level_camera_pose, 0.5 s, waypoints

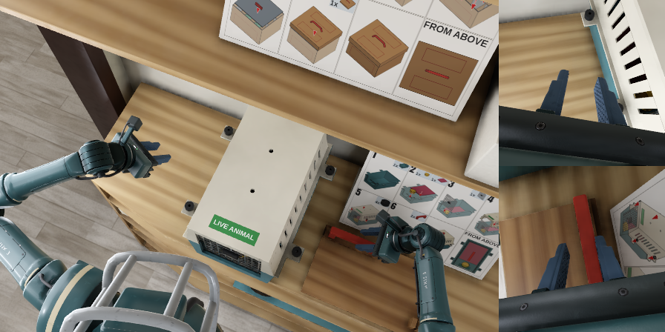R 304 1291 363, -52 82 22, 39 0 92, 34. L -224 1106 535, 49 76 43, 66 0 -75, 34. Base. Camera 2248, 0 91 41, 100 0 0
R576823341448582522539500592034 L444777384549576543566500425034 B500500500

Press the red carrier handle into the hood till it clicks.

R572833344
